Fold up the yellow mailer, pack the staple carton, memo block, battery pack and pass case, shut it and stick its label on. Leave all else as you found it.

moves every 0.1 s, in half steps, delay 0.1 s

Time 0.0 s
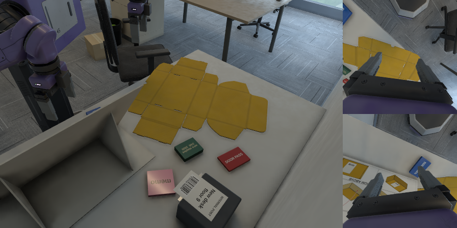C544 R423618373500600500518500598094e346594358 L473601460500600500519500598094e430528531

hold
B500500495
B500500483
B500500465
R496500497 B500500449
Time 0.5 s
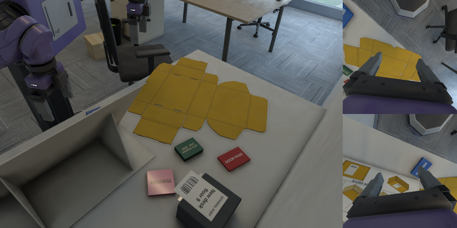C544 R421618372500600500520500598094e344594358 L472601459500600500520500598094e431528529

L497500495 B500500438
B500500432
R498500501 B500500430
B500500433
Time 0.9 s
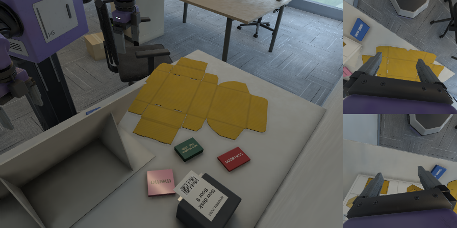C544 R396618362500600500539500592094e322594363 L464601437500600500539500592094e436528517

B500500441
B500500454
B500500470
L503500503 B501500487
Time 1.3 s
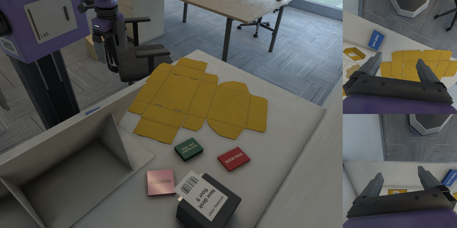C544 R377618358500600500552500586094e300594371 L454601422500600500552500585094e439528503

R506498503 L504500504 B508500500
B521500507
L506502500 B537500511
R508504494 B549501514
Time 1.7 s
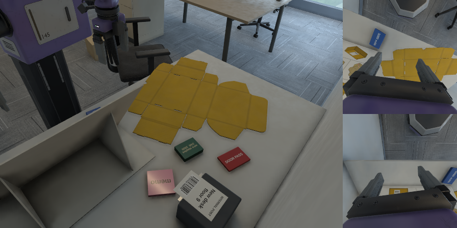C544 R379617356501600500553500585094e301594370 L457600419501600500553500585094e443528500

B557501517
B559501516
B557501515
B550501514
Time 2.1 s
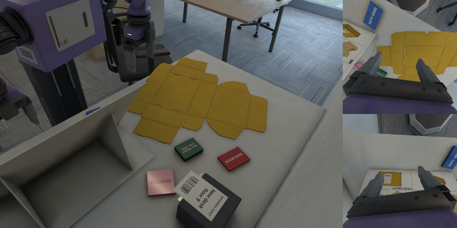C544 R407618344500600500549500587094e326594356 L482601411500600500549500587094e461528492

B538500510
B523500505
hold
hold
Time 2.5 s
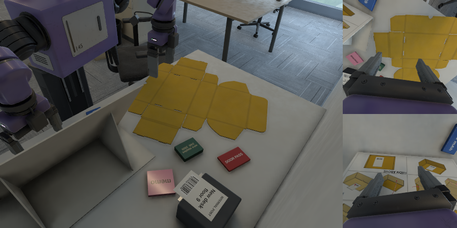C544 R423618338500600500547500588094e344594347 L497601406500600500547500588094e475528486

hold
hold
hold
hold
